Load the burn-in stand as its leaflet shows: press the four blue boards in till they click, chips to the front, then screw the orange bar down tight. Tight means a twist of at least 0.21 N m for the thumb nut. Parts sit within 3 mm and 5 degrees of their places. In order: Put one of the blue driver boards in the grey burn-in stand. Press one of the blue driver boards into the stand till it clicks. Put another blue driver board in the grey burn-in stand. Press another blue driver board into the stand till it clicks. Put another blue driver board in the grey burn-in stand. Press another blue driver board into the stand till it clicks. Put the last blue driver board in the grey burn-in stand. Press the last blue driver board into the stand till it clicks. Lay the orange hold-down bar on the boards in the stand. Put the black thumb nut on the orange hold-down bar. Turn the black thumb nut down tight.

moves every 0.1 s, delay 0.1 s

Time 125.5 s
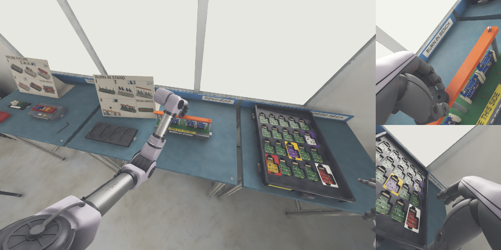C553 R653625267533593515540472587096t515488623i526605624m505606625r484606622l460602603e592634183 L491646381498600500431499428019t514471624i522436625m505436624r488459557l472460551e452634296

L499500500499559499500t503478492i499511496r500499499
L500500500498558499500
L500499500498549499500t503477492i499512496m500510496
L500499500499541499500t502476491i499513496
L500499500499535499500t502475491m500511496
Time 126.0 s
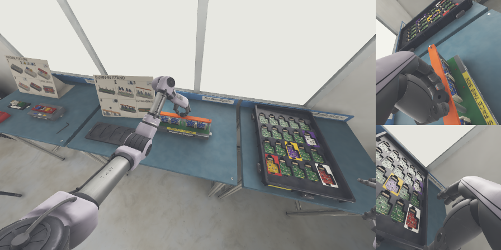C553 R653625267534593515540472587096t515488623i526605624m505606625r484606622l460602603e592634183 L491646381499600501400499509019t515471623i522436624m505436624r488457556l472460551e450616311

L500499500499528499500
L501499499500514500500
hold
Lt503477492i499512496m500509496
hold
